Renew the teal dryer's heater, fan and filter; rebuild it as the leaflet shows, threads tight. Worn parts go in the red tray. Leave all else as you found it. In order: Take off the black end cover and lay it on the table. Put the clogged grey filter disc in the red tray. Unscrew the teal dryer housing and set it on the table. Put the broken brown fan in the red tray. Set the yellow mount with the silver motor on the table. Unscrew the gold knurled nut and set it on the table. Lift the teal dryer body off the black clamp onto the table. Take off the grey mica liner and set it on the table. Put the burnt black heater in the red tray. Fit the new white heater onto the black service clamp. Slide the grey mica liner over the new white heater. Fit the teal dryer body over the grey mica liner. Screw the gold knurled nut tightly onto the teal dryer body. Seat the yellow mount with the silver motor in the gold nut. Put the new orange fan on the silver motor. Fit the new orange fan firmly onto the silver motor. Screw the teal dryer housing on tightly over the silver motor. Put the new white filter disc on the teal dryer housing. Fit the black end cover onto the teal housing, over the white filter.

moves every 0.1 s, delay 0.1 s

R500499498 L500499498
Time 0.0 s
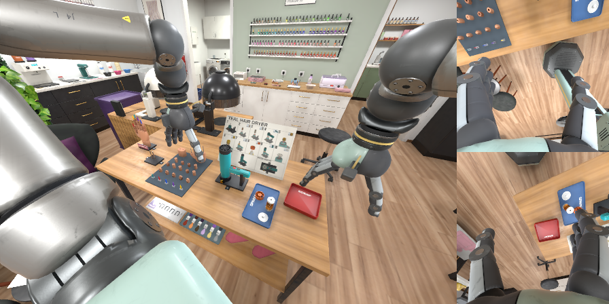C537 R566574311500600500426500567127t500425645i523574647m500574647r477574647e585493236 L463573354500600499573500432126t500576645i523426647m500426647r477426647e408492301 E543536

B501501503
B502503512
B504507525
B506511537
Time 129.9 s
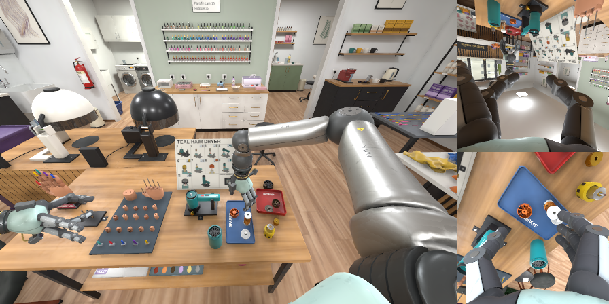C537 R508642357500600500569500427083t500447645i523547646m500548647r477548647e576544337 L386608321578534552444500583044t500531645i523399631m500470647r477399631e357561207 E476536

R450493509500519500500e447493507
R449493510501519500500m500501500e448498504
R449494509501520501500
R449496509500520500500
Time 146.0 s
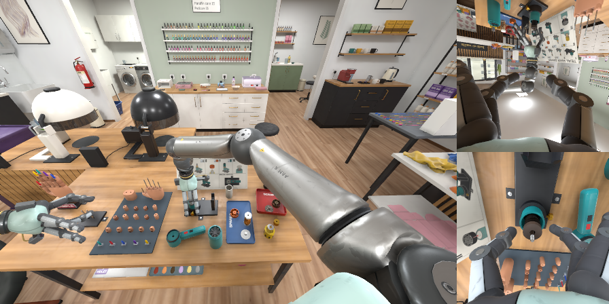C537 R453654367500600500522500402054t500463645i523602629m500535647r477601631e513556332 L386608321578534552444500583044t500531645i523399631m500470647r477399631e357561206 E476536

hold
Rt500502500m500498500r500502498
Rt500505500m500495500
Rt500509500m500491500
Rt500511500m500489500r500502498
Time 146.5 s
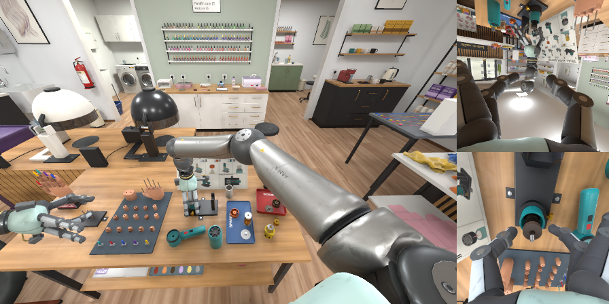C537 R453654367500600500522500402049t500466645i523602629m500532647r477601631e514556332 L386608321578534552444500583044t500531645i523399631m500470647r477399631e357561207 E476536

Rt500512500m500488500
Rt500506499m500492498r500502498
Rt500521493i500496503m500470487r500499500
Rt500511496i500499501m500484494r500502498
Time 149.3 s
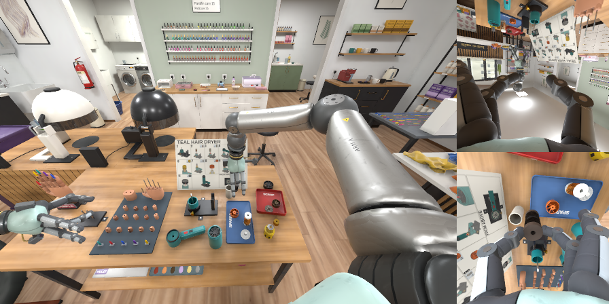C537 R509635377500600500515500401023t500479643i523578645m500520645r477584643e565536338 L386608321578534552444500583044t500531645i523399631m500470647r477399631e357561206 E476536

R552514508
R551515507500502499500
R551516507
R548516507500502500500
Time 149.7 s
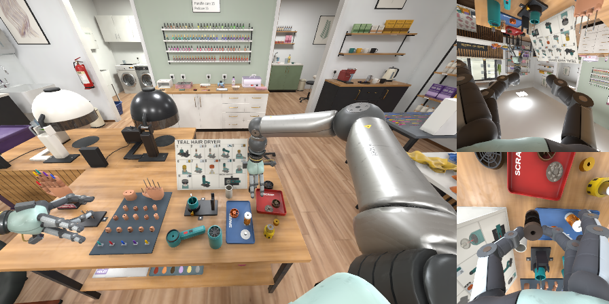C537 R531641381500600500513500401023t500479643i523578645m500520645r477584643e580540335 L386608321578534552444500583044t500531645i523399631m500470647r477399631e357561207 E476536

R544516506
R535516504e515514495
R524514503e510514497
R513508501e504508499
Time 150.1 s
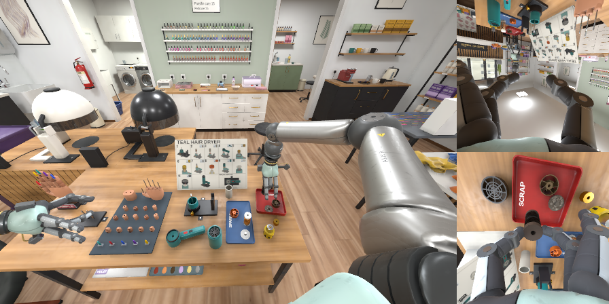C537 R546648384500600499512499401023t500479643i523578645m500520645r477584643e590545332 L386608321578534552444500583044t500531645i523399631m500470647r477399631e357561207 E476536

R504502500501501500500e498501501
Re496499502
hold
R500498499500500500500
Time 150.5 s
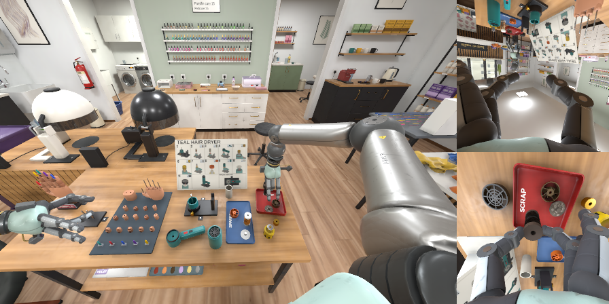C537 R550651384500600500511500401023t500479643i523578645m500520645r477584643e591547331 L386608321578534552444500583044t500531645i523399631m500470647r477399631e357561207 E476536

hold
R502501499
R506505498500501500500
R509508497500502500500
R509509497500502500500
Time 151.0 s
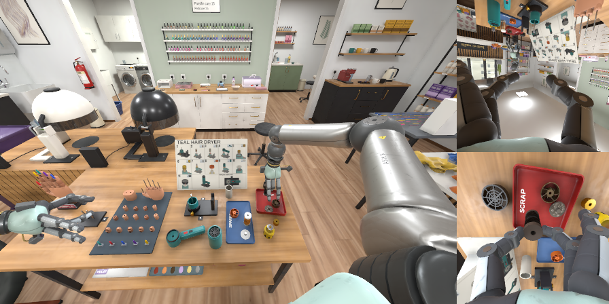C537 R551651384500600500510500401023t500479643i523578645m500520645r477584643e592547331 L386608321578534552444500583044t500531645i523399631m500470647r477399631e357561207 E476536

R507511498
R504514499
R501515499
R500513498
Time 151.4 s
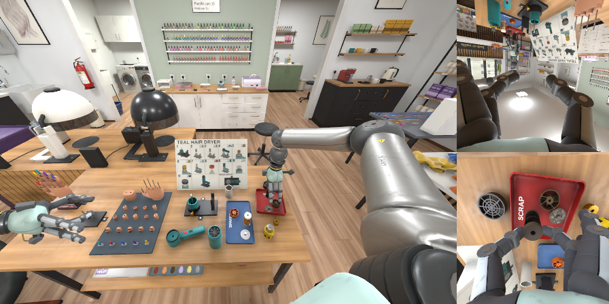C537 R553657384500600500509500400023t500479643i523578645m500520645r477584643e592550331 L386608321578534552444500583044t500531645i523399631m500470647r477399631e357561207 E476536

R500508499
R500503499
hold
hold
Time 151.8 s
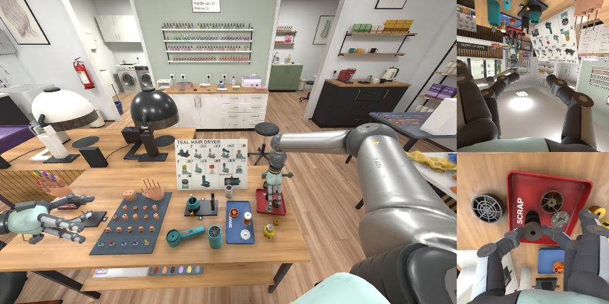C537 R553661384500600500509500400023t500479643i523578645m500520645r477584643e591552331 L386608321578534552444500583044t500531645i523399631m500470647r477399631e357561207 E476536

hold
hold
R499499499
hold
hold
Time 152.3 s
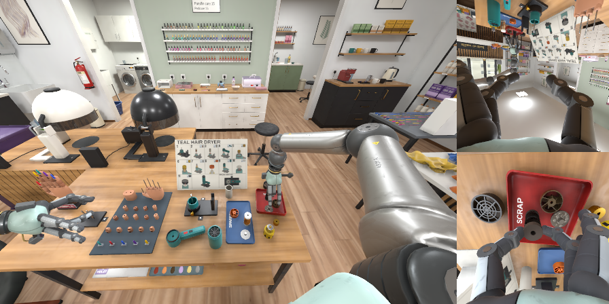C537 R553661384500600500509500400023t500479643i523578645m500520645r477584643e591552331 L386608321578534552444500583044t500531645i523399631m500470647r477399631e357561207 E476536

hold
Rt500522491m500466483r500502499
Rt500499500m500499500r500501500
Rm500500501
Rm500499500
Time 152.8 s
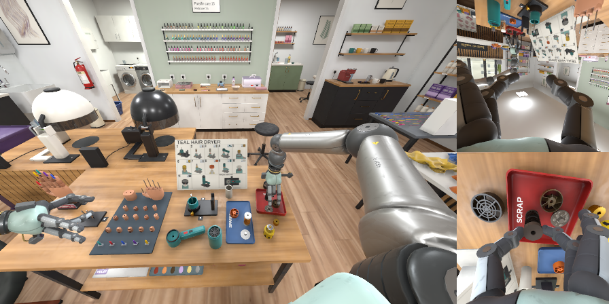C537 R553661384500600500509500400027t500477644i523578645m500521646r477584643e591552331 L386608321578534552444500583044t500531645i523399631m500470647r477399631e357561207 E476536

Rt500500499m500499500r500499500
Rt500499500i500502499m500500499r500501500
Rt500495500i500506497m500505499r500503498
R500498499t500489501i500514492m500511500r500511493
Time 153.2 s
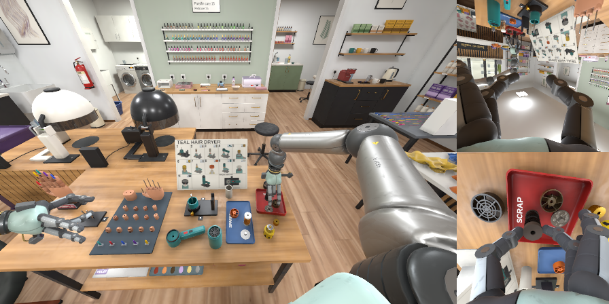C537 R553661384500600500509500400030t500476644i523579645m500523646r477584643e591552331 L386608321578534552444500583044t500531645i523399631m500470647r477399631e357561207 E476536

R500492499t500489501i500515491r500514490
R500484498t500493501i500515490m500506501r500513490
R496480495i500512491r500509493
R491480489500499500500i500508493r500507494
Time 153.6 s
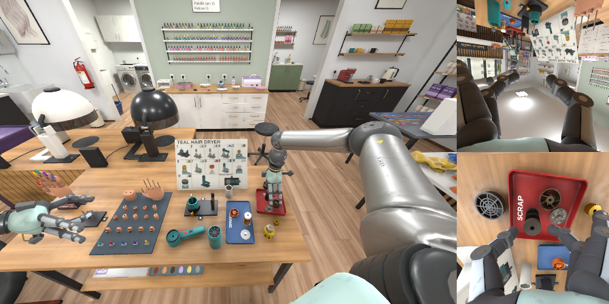C537 R552657383500600500509500400049t500466645i523595635m500532646r477596635e592550331 L386608321578534552444500583044t500531645i523399631m500470647r477399631e357561207 E476536

R483483479i500505496r500504496
R476487470r500502498
R470490464i500502499
R467493461500499500500e496494502
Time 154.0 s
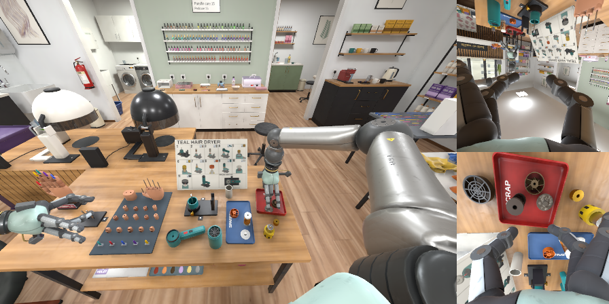C537 R544650373500600500510500400049t500466645i523602629m500532647r477601630e595548329 L386608321578534552444500583044t500531645i523399631m500470647r477399631e357561207 E476536

R467496461r500501499
R467498461
R469501462
R472503465499499501500
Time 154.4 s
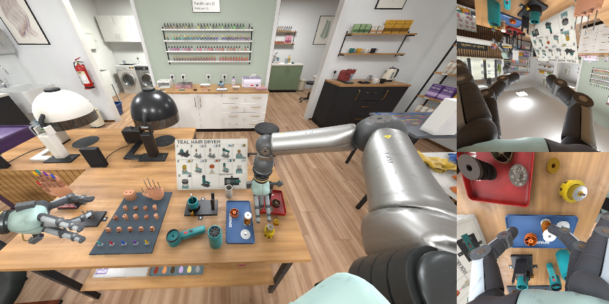C537 R530649356500600500510500401049t500466645i523602630m500532647r477602629e592546331 L386608321578534552444500583044t500531645i523399631m500470647r477399631e357561207 E476536

R478506472
R484509480
R493506490500500500500
R499502496
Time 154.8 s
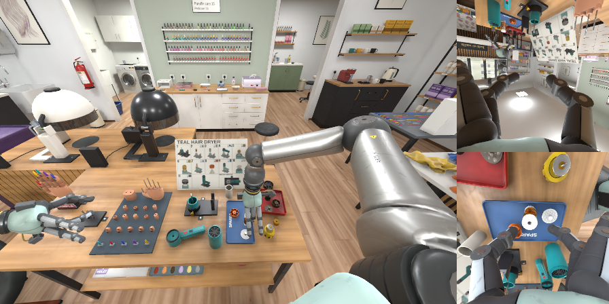C537 R521652346500600500511500401049t500466645i523602630m500532647r477602629e586548334 L386608321578534552444500583044t500531645i523399631m500470647r477399631e357561207 E476536

hold
hold
hold
hold
R501499501
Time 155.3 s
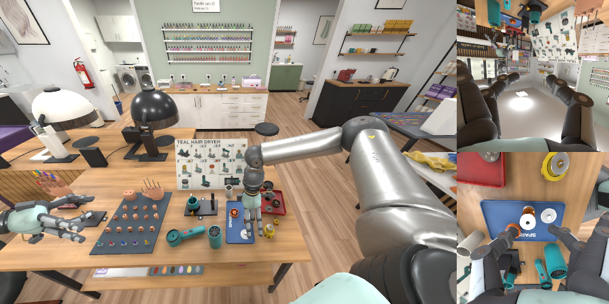C537 R521652345500600500511500401049t500466645i523602630m500532647r477602629e586548334 L386608321578534552444500583044t500531645i523399631m500470647r477399631e357561207 E476536

hold
hold
hold
R500505502e496500502
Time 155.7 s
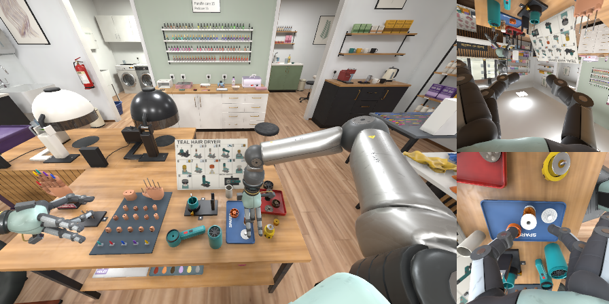C537 R521652346500600500511500401049t500466645i523602630m500532647r477602629e586548334 L386608321578534552444500583044t500531645i523399631m500470647r477399631e357561207 E476536

R500510505e494503503
R500512505e495505503
R501513502e493505503
R501514500e494506503
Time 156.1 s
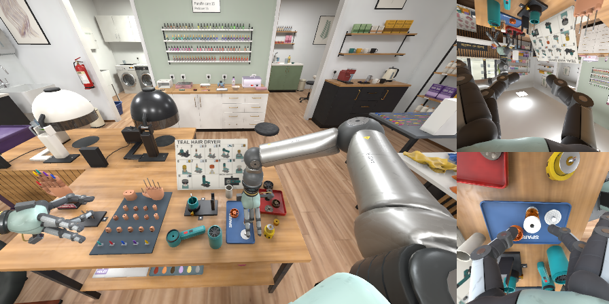C537 R520656348500600499511499401049t500466645i523602630m500532647r477602629e584549335 L386608321578534552444500583044t500531645i523399631m500470647r477399631e357561207 E476536

R501511499
R501506499
hold
hold
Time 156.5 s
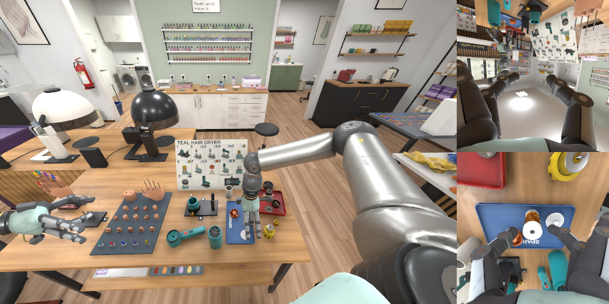C537 R520661348500600500511500401049t500466645i523602630m500532647r477602629e583552335 L386609321578534552444500583044t500531645i523399631m500470647r477399631e357561207 E476536

Rt500501500m500498500
Rt500505500m500495500
Rt500508500m500491500
Rt500511500m500489500
Rt500503500m500498500
Rt500513497i500499500m500481494r500497502
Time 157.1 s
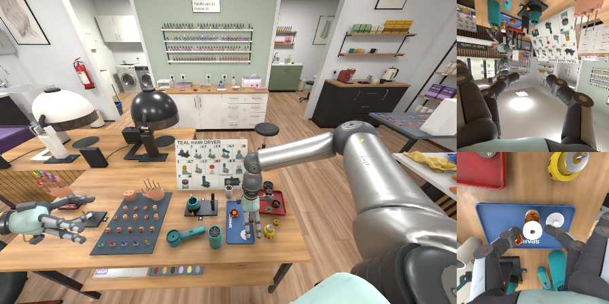C537 R520661348500600500511500401039t500470645i523602630m500526647r477602629e583552335 L386609321578534552444500583044t500531645i523399631m500470647r477399631e357561207 E476536

Rt500529488i500497502m500459478r500495505
Rt500542475i500495504m500445456r500494505
R500498499t500543472i500495504m500445452r500494505
R499490500t500543473i500496503m500445453r500494505
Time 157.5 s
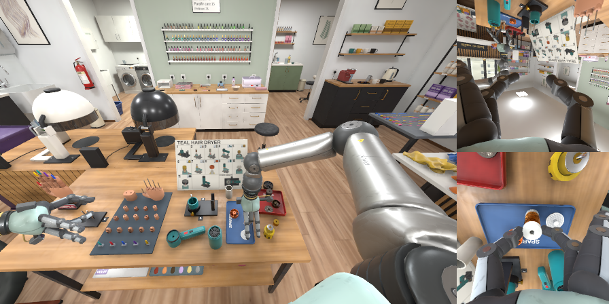C537 R520661348500600500511500401025t500477644i523596635m500519645r477599633e583552335 L386609321578534552444500583044t500531645i523399631m500470647r477399631e357561207 E476536

R496480501t500541474i500497502r500493505
R487472504i500498501m500444452r500493505
R477467506i500499500r500494504
R467466509t500541474m500443451r500494504
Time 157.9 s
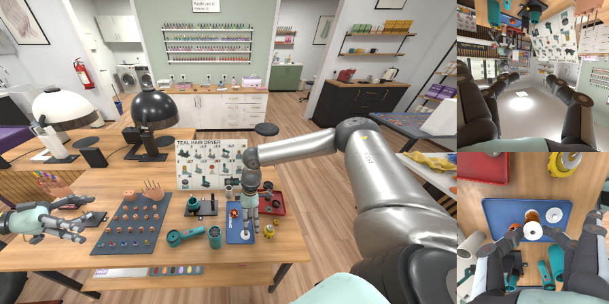C537 R518654349500600500511500401024t500479643i523588641m500520645r477591639e582549335 L386608321578534552444500583044t500531645i523399631m500470647r477399631e357561207 E476536

R461467511
R458470512
R458472512e456477504
R457474512e453474501
